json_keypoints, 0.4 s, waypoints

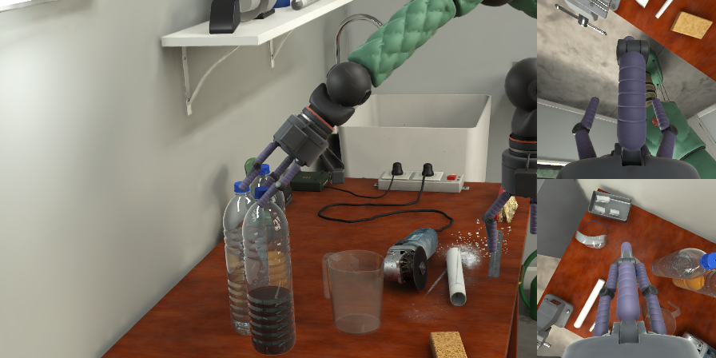R 747 -492 332, 63 -32 -71, -8 -93 35, 35. L 567 -60 295, 0 0 -100, 0 -100 0, 102. Camera 1608 705 795, -57 -77 -29, -79 61 -6
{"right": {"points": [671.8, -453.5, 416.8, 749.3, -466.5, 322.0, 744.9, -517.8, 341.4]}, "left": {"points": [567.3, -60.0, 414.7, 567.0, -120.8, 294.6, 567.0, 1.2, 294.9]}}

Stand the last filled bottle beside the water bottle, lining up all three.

{"right": {"points": [684.4, -477.8, 426.7, 760.3, -508.9, 338.5, 758.4, -527.5, 345.7]}, "left": {"points": [567.0, -59.7, 414.8, 566.9, -120.6, 294.8, 566.9, 1.4, 294.9]}}
